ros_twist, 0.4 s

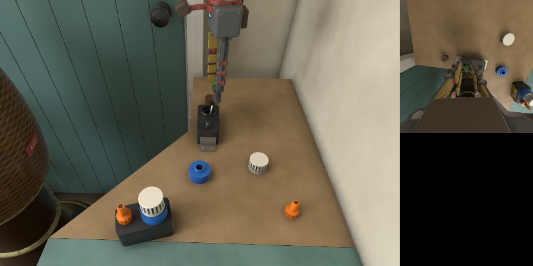R 674 50 144, -1 0 -100, 9 -100 0, 25. Camera 592 -479 498, 5 71 -71, 100 -7 0

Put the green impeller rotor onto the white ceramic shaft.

twist: {linear: {x: -0.020, y: -0.001, z: -0.016}, angular: {x: 0.00, y: 0.00, z: 0.00}}
gripper: {position: 0.000}
